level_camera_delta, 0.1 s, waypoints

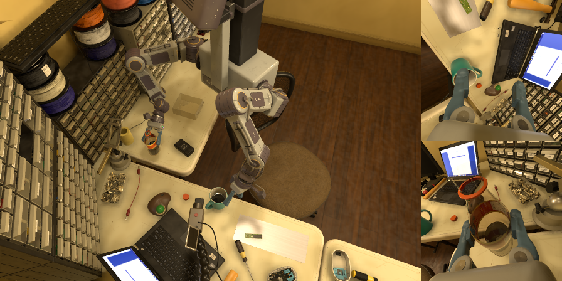R -311 1114 700, -27 38 -89, -96 0 29, 58. L 63 1052 386, -35 87 -35, -67 -49 -55, 72. Base. Camera 1282, -2 85 53, 100 2 0

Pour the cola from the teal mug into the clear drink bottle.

R499498497500502500494 L499499498500500500500 B502501501
